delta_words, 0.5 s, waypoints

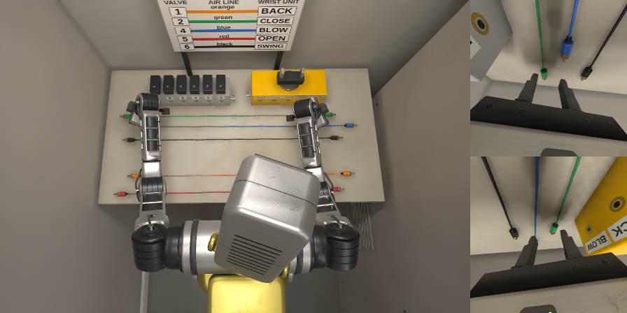R 341 1123 451, 54 82 20, -35 0 94, 46. L -397 1121 452, -52 85 12, -21 1 -98, 42. Base. Camera 2001, 0 97 25, 100 0 0

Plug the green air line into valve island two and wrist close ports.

R right 15 down 11 away 14 cw 5 L left 23 down 12 away 12 tipnear 1 ccw 6 tipright 1 B500500500
